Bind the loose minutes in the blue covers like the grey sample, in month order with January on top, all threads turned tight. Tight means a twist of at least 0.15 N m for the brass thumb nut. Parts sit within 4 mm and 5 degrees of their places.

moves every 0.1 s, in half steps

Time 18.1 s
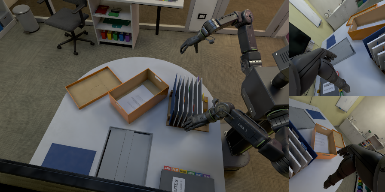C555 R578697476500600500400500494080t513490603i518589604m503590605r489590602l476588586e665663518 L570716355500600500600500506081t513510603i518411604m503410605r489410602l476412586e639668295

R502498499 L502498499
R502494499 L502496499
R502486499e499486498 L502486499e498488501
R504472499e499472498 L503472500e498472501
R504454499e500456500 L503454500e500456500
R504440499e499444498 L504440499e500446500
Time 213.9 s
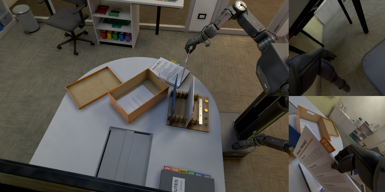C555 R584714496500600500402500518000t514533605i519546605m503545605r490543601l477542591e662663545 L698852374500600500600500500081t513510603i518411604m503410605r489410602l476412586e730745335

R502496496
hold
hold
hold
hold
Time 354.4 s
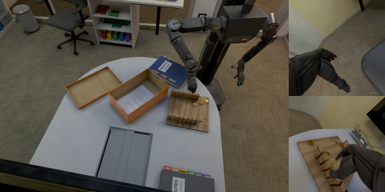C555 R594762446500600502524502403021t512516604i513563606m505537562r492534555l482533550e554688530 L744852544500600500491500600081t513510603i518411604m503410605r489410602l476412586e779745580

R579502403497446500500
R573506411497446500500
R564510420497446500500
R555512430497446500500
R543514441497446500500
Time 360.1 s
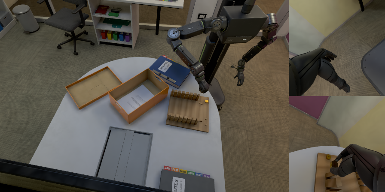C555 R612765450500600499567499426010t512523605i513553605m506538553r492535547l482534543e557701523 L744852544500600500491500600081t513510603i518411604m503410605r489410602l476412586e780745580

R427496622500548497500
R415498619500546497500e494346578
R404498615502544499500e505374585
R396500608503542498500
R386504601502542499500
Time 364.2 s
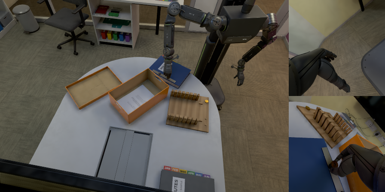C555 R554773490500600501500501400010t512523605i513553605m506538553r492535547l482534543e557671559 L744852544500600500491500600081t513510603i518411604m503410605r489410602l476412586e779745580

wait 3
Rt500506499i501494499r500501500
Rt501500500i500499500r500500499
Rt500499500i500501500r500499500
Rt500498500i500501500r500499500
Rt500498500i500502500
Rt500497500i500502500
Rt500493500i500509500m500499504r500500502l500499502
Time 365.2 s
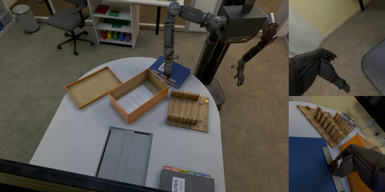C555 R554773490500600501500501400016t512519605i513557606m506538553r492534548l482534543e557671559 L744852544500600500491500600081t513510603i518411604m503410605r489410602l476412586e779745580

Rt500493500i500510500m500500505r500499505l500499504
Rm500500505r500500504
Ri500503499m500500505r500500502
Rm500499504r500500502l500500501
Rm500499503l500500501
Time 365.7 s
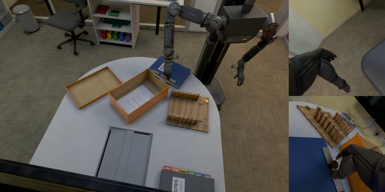C555 R554773490500600501500501400025t512513605i513565605m506536561r492534553l482533548e557671559 L744852544500600500491500600081t513510603i518411604m503410605r489410602l476412586e779745580

Rr500500502l500500501
Rm500500501r500500502l501500501
Rl501500501
Rl500500501
Rr500500501l500500501
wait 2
R486496505
R474496515499500498500
R471496528
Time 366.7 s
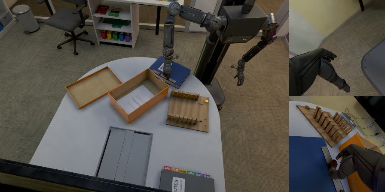C555 R553773491500600501500501400026t512513605i513565605m506536562r492534555l482533550e557670558 L744852544500600500491500600081t513510603i518411604m503410605r489410602l476412586e779745580

R479498539
R491498540
R504498538
R513498533
R516498528
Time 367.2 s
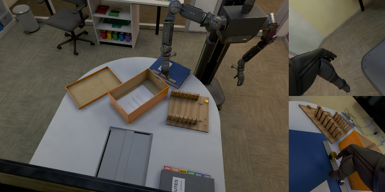C555 R550773498501600500499500400026t512513605i512566605m506536562r492534555l482533550e558669562 L744852544500600500491500600081t513510603i518411604m503410605r489410602l476412586e779745580

R523500520
R528500516
R532500506i502498501
R535498496i502499501
R529498485
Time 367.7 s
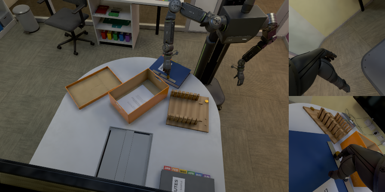C555 R555773501500600500499500400024t512513605i512562605m506536562r492534555l482533550e560670567 L744852544500600500491500600081t513510603i518411604m503410605r489410602l476412586e779745580

R523500477
R515500473i501505500
R508500471
R498500471i500508501
R491500472i499510501
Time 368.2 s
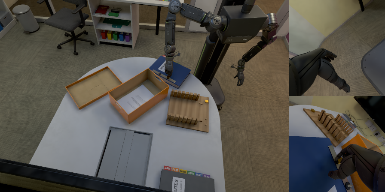C555 R558773497501600500500500400023t512513605i515560605m506536562r492534555l482533550e559671566 L744852544500600500491500600081t513510603i518411604m503410605r489410602l476412586e779745580

R483500478i499511501
R477500483i499509500
R474502492i498506499
R474500500i498501499
R477498510i499496500
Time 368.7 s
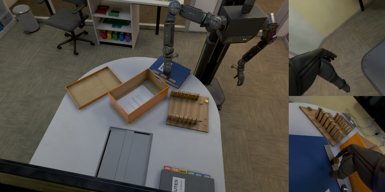C555 R553773494501600500500500400029t512513605i513572605m506536562r492534555l482533550e558670561 L744852544500600500491500600081t513510603i518411604m503410605r489410602l476412586e779745580

R482498516i500494500
R489498521i500495500
R494500525i500495500
R502500526i500494500
R511500527i501493500
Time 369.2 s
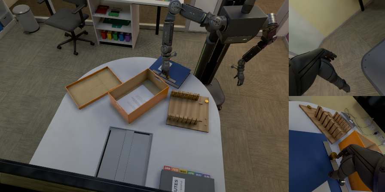C555 R551773498501600500499500400028t512513605i512570605m506536562r492534555l482533550e558669562 L744852544500600500491500600081t513510603i518411604m503410605r489410602l476412586e779745580

R520498523i501492500
R526498518i502492500
R533498507
R533500497i502497500
R527500486i501501500
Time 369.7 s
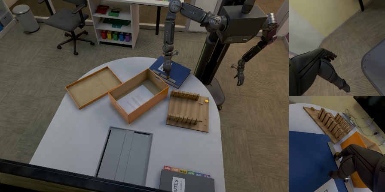C555 R555773501501600500499500400024t512513605i513561605m506536562r492534555l482533550e560670567 L744852544500600500491500600081t513510603i518411604m503410605r489410602l476412586e779745580

R521500481i500503500
R513500477i499505500
R505500474i499506500
R498500471i499508500
R491500472i499511501
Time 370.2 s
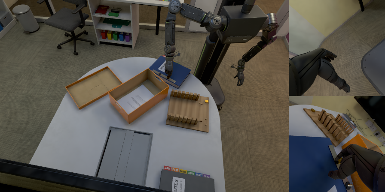C555 R558773497501600500500500400022t512513605i514558604m506536562r492534555l482533550e559671566 L744852544500600500491500600081t513510603i518411604m503410605r489410602l476412586e779745580

R482500476i498513501
R475500484i497512501
R472500494i497507500
R474500502i499500500
R479498512i501495500
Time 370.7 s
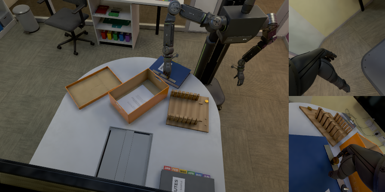C555 R553773494501600500500500400029t512513605i511572605m506536562r492534555l482533550e558670561 L744852544500600500491500600081t513510603i518411604m503410605r489410602l476412586e779745580

R484498515i501494500
R487498520
R494500525i501495500
R502500529i501493500
R511500527
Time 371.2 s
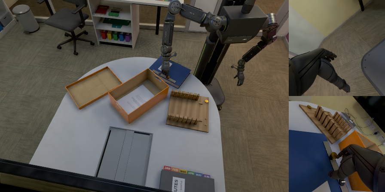C555 R551773498500600500499500400028t512513605i512570606m506536562r492534555l482533550e558669562 L744852544500600500491500600081t513510603i518411604m503410605r489410602l476412586e779745580

R520498523i501491499
R528498516
R533498507i502494499
R533500497i502498500
R526500488i501502501
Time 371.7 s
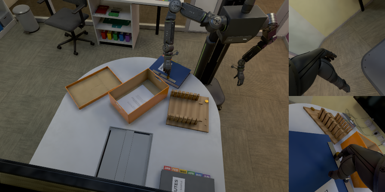C555 R555773501500600500499500400023t512513605i513561604m506536562r492534555l482533550e560670567 L744852544500600500491500600081t513510603i518411604m503410605r489410602l476412586e779745580

R521500481i500504501
R513500477i499505501
R505500474i499506500
R498500471i499507500
R491500472i498509501
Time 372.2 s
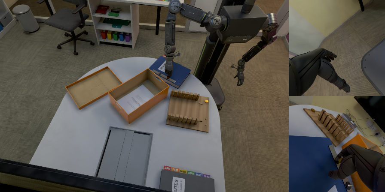C555 R558773497501600500500500400022t512513605i514559605m506536562r492534555l482533550e559671566 L744852544500600500491500600081t513510603i518411604m503410605r489410602l476412586e779745580

R482500476i498511501
R477500483i497511500
R480500490
hold
Ri501496500
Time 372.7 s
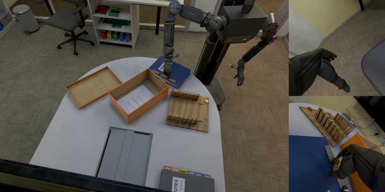C555 R554773494501600500500500400028t512513605i511571605m506536562r492534555l482533550e558671562 L744852544500600500491500600081t513510603i518411604m503410605r489410602l476412586e779745580

Ri501495500
Ri501495500
hold
Ri501496500
hold
R500498503i501496500
Ri500496500
Ri500495500
hold
Ri500494500
hold
Ri501493500
hold
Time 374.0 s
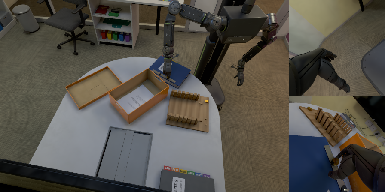C555 R554773494501600500500500400027t512513605i513567606m506536562r492534555l482533550e558670561 L744852544500600500491500600081t513510603i518411604m503410605r489410602l476412586e779745580

R496500505
R491500507500500503500i500493499
R484500512i500492499
R482500519
R483500523i500491499
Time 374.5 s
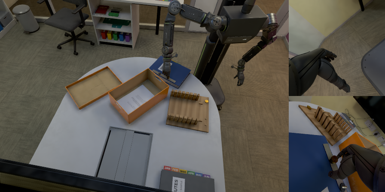C555 R552773495500600500500500400027t512513605i512568605m506536562r492534555l482533550e558670562 L744852544500600500491500600081t513510603i518411604m503410605r489410602l476412586e779745580

R489500529i500490499
R498500530
R508498529500500500500i502491499
R517498525
R522498518i501500500
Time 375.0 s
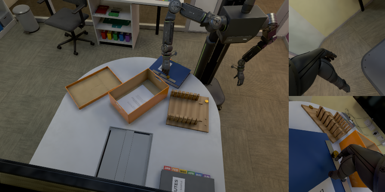C555 R552773500500600500499500400022t512513605i513559604m506536562r492534555l482533550e559669565 L744852544500600500491500600081t513510603i518411604m503410605r489410602l476412586e779745580

R526500510i500505501
R528500501i500506501
R527500492i500505501
R523500484
R517500477
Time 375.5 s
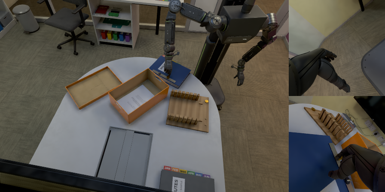C555 R556773500500600500499500400024t512513605i513562606m506536562r492534555l482533550e560671569 L744852544500600500491500600081t513510603i518411604m503410605r489410602l476412586e779745580

R509500473i499504500
R501498472i499505500
R494498472i499508500
R486500475i498510500
R478500482i497510500
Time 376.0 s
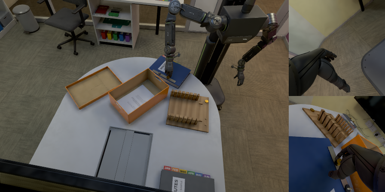C555 R557773495500600500500500400025t512513605i514565605m506536562r492534555l482533550e558672565 L744852544500600500491500600081t513510603i518411604m503410605r489410602l476412586e779745580

R471500489i497508500
R470500498
R475500507
R480498513i500497500
R485498519i501495500
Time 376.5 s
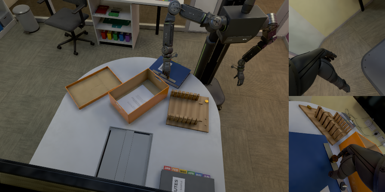C555 R552773495500600500500500400028t512513605i511571605m506536562r492534555l482533550e558670562 L744852544500600500491500600081t513510603i518411604m503410605r489410602l476412586e779745580

R491498525i501494500
R500500526i501494500
R506500528i501493500
R515500526i502492500
R523498520i503491500
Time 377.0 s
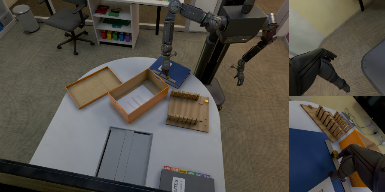C555 R551773500500600500499500400026t512513605i511566605m506536562r492534555l482533550e559670565 L744852544500600500491500600081t513510603i518411604m503410605r489410602l476412586e779745580

R530498512
R533498500
R527500492i500502500
R523500484i499503500
R516500478i499503500
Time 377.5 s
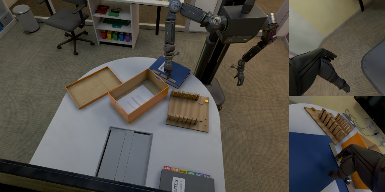C555 R556773500500600500499500400024t512513605i513562605m506536562r492534555l482533550e560671569 L744852544500600500491500600081t513510603i518411604m503410605r489410602l476412586e779745580

R510500474i499504500
R504500472
R494500472i499507501
R486500475i499510501
R479500479i498511501
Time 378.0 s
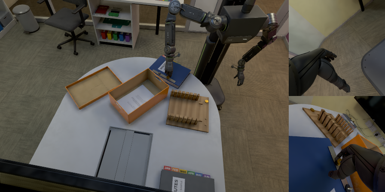C555 R557773495500600500500500400024t512513605i514563605m506536562r492534555l482533550e559672565 L744852544500600500491500600081t513510603i518411604m503410605r489410602l476412586e779745580

R473500488i498510500
R472500496i497507500
R472500506i498502500
R478498514i500497500
R485498519i501495500
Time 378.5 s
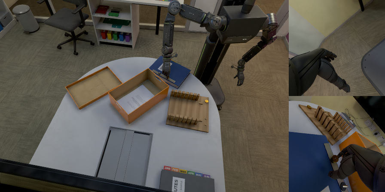C555 R552773495500600500499500400029t512513605i511572605m506536562r492534555l482533550e558670562 L744852544500600500491500600081t513510603i518411604m503410605r489410602l476412586e779745580

R491498525i501493500
R500500526i501492500
R506500528i501490500
R515500526i502489499
R524498522i503488499
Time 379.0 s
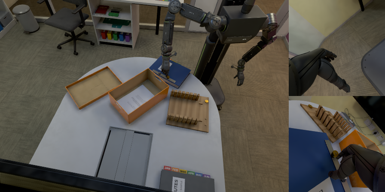C555 R551773500500600500499500400026t512513605i511566605m506536562r492534555l482533550e559670565 L744852544500600500491500600081t513510603i518411604m503410605r489410602l476412586e779745580

R531498514i503491499
R532498503
R527500492i500503501
R523500484i499505501
R516500478i499505501
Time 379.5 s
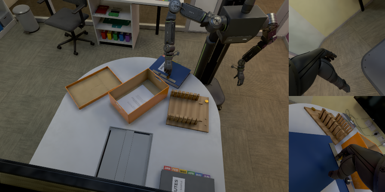C555 R556773500500600500499500400024t512513605i513562605m506536562r492534555l482533550e560671569 L744852544500600500491500600081t513510603i518411604m503410605r489410602l476412586e779745580

R510500474
R504500472i500505500
R495500471i499507500
R488500474i499509501
R479500479i498511501
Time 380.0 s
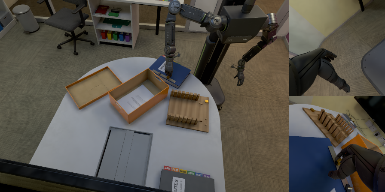C555 R557773495500600500500500400024t512513605i514562605m506536562r492534555l482533550e559673566 L744852544500600500491500600081t513510603i518411604m503410605r489410602l476412586e779745580

R476500486i497511501
Ri497507500
hold
Ri500497500
Ri501495500
hold
